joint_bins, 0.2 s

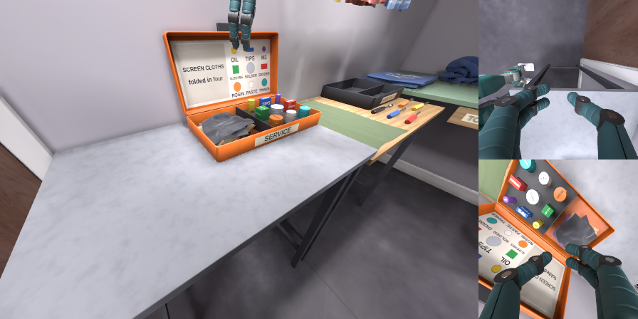R joints 123 66 -120 90 -67 62 82, 546 -283 226, 20 -3 -98, -69 71 -16, 20, tips 0 -18 144, 12 19 146, -12 19 146. L joints 113 68 -113 114 -76 61 59, 414 218 127, 0 -1 -100, 100 -1 0, 26, tips 0 22 146, 12 -21 147, -12 -21 147. Torso joints 485. Base. Head -32 38. Camera 181 -46 234, 67 -42 -62, -53 -85 0

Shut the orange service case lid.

128 133 133 126 124 128 98 49 128 128 128 128 128 128 128 128 128 128 128 128 128 128 128 128 53 128 128 128 128 128 128 128 128 128 128 128 128 128 128 128
